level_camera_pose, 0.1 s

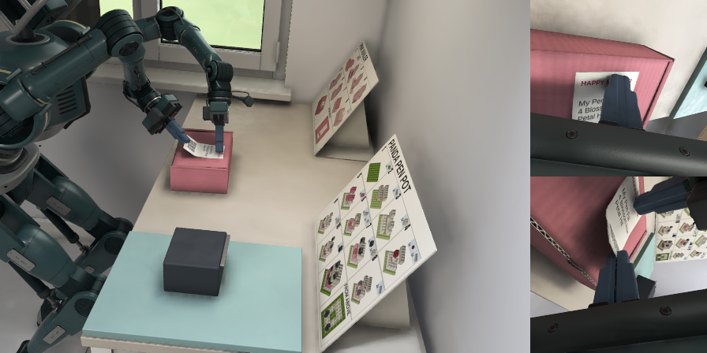R -173 649 1268, 70 52 -48, 59 -81 -2, 0. L -76 664 1263, 6 86 -51, 0 -51 -86, 0. Base. Camera 1534, 4 51 86, 100 -8 0
R457662567570552452559419498000 L481666566506586449500449414000 B500500500

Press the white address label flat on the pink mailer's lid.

R457663567570552452559419498016 L481668566506586450500450413000
